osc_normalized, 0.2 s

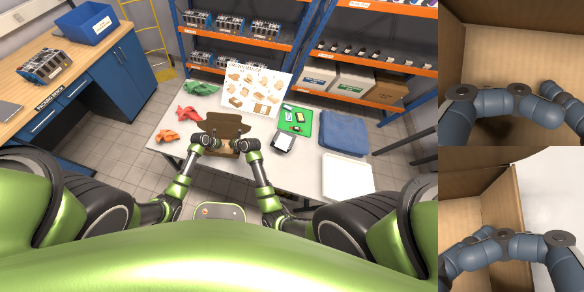R 525 -91 52, 46 -17 -87, -12 -98 13, 2, tips 0 -23 146, 12 -22 101, -12 15 150. L 525 64 24, 38 6 -92, -2 -100 -7, 20, tips 0 36 146, 12 21 98, -12 -23 148. Base. Camera 91 6 872, 45 3 -89, 6 -100 0

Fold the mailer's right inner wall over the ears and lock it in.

[0.001, -0.002, 0.000, 0.000, 0.000, 0.000, 1.00, 0.000, 0.034, 0.005, 0.000, -0.021, -0.070, 0.000, 0.053, 0.003, 0.000, 0.000, 0.000, 0.000, 0.000, 0.000, 0.65, 0.000, 0.000, 0.000, 0.000, 0.000, 0.000, 0.000, 0.000, 0.000, 0.000, 0.000, 0.000]
